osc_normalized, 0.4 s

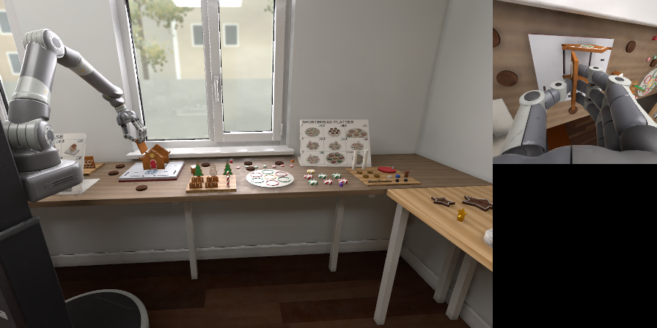R 642 77 190, 14 -35 -93, 35 -86 38, 1, tips 0 -15 175, 30 10 178, 0 10 177, -30 9 178. Base. Camera -480 -961 505, 90 31 -32, 32 -95 -1

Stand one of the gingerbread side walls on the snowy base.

[0.004, -0.020, -0.101, -0.016, -0.003, 0.015, 1.00, 0.000, 0.000, 0.000, 0.000, 0.000, 0.000, 0.000, 0.000, 0.000, 0.000, 0.000, 0.000, 0.000, 0.000, 0.000]
